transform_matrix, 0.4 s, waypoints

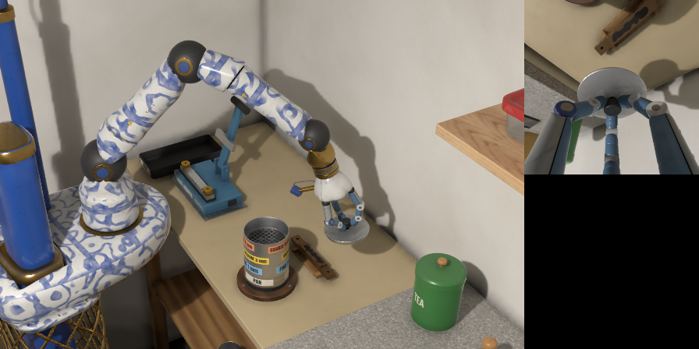R 459 -434 170, 23 -25 -94, 96 20 18, 18, tips 0 -16 146, 16 10 146, -14 9 145. Base. Camera -648 -1474 1333, 52 64 -56, 77 -64 -1
matrix: -0.144 0.963 0.226 0.459 0.947 0.200 -0.251 -0.434 -0.287 0.178 -0.941 0.170; gripper: 0.018; thumb: 0.000 -0.016 0.146; index: 0.016 0.010 0.146; middle: -0.014 0.009 0.145
base: 0.000 0.000 0.000

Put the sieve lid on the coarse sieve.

matrix: -0.082 0.976 0.200 0.330 0.957 0.133 -0.258 -0.350 -0.278 0.170 -0.945 0.228; thumb: 0.000 0.011 0.129; index: -0.018 -0.010 0.118; middle: 0.018 -0.010 0.119
